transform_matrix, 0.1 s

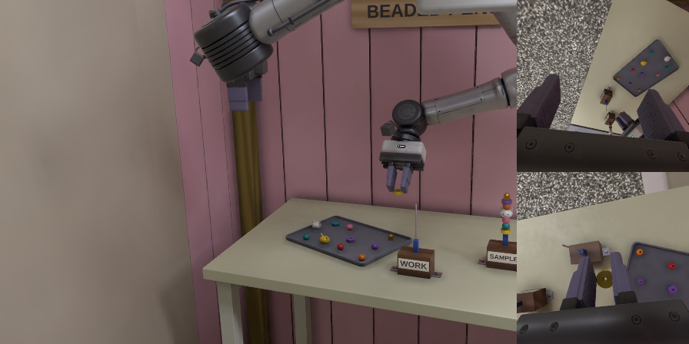R 142 -131 193, 12 64 -76, 98 -18 0, 21. L 449 8 421, 0 0 -100, 0 -100 0, 94. Base. Camera 23 1317 665, 29 -92 -28, -96 -28 -6
right matrix: 0.135 0.984 0.117 0.142 0.747 -0.178 0.640 -0.131 0.651 0.001 -0.759 0.193; gripper: 0.021
left matrix: 1.000 0.001 -0.001 0.449 0.001 -1.000 -0.001 0.008 -0.001 0.001 -1.000 0.421; gripper: 0.094
base: 0.000 0.000 0.000

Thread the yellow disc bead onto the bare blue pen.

right matrix: 0.185 0.969 0.163 0.109 0.732 -0.247 0.635 -0.105 0.656 0.002 -0.755 0.201; gripper: 0.017
left matrix: 1.000 0.001 0.000 0.449 0.001 -1.000 0.000 0.008 0.000 0.000 -1.000 0.420
